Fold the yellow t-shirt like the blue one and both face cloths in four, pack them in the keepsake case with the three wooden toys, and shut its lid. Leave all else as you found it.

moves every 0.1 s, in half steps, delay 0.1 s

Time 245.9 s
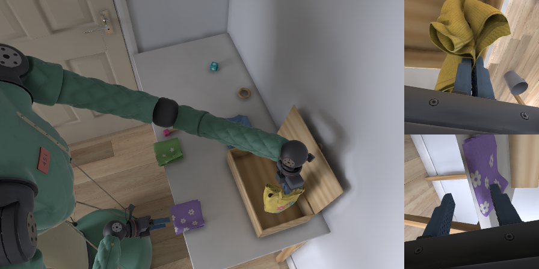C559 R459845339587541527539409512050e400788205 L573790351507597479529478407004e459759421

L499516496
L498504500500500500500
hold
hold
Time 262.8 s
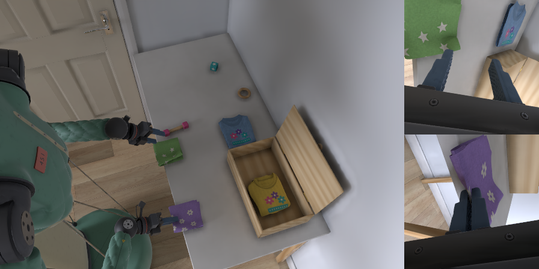C559 R470846343587541527539409512003e405790208 L450811423568571521567429521051e292802425

hold
hold
R498492500498500502500 L483508496501500496500
R500486500499500506500e514494497 L467518491501500494500
R500480500499500506500 L461524490501500494500
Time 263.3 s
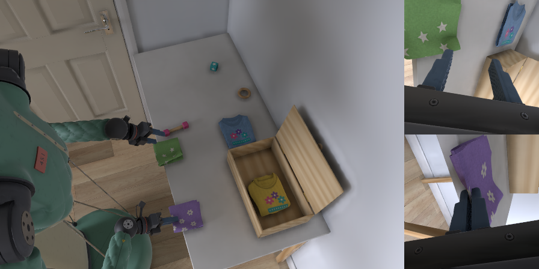C559 R470846343587541527539409512003e405790208 L450812423568570521567429521051e290801424

R500478500497500507500 L465524491503500493500e451474491
R500474502496500509500 L467526491503500493500
R505468503496500511500 L470528492503500493500
R507466505497500513500 L472528494501500494500
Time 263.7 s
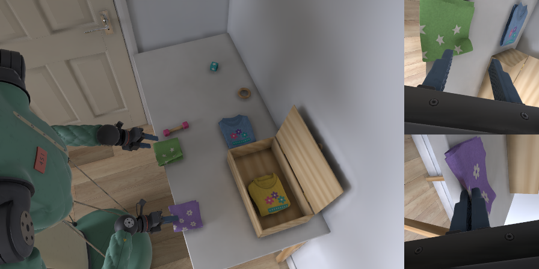C559 R470841343584547526544411514003e408788207 L442818420572566522563425519051e278795421

R509466504497500513500 L474528494501500494500
R511466504496500511500 L478528493503500493500
R513466505494500512500 L478528495503500493500e473484479
R515466505495500513500 L480530494501500494500e476484483
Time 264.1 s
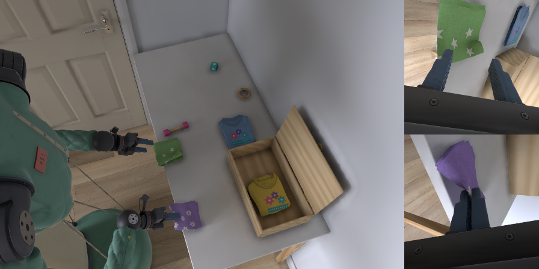C559 R473834343580555525553416516003e412787207 L437825418575562523560422518051e271790415

R518466506497500513500 L483528496501500494500e481486480
R518466508496500511500 L485528497503500493500
R520466508496500511500 L485528497503500493500
R522468507496500511500 L489526498503500493500
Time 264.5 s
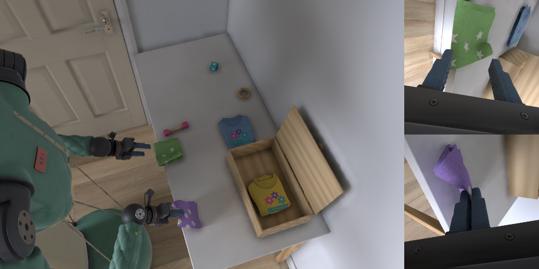C559 R476828344575562524560422518003e418786208 L434830417577559524556419518051e266787410

R524468507497500513500 L492526500503500493500
R525466509497500513500 L494524501501500494500
R525466509494500512500 L496522501501500494497e500500482
R526468508494500512500 L498522500503500493500e502502481
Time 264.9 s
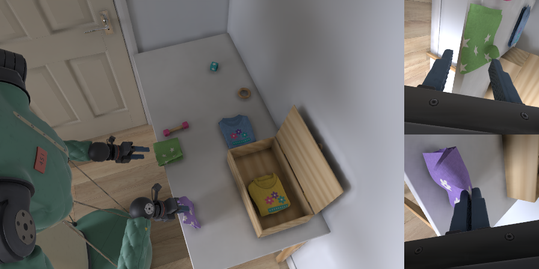C559 R482820346568570522567429520003e425786211 L432837417580554525552416516051e264786404

R529468510497500513500 L500520502503500493500e505504476
R529468510497500513500 L502518502501500494500e506506474
R530468508496500511500 L505516503501500496500e509506475
R528470508496500511500 L507514505503500493500e512508479
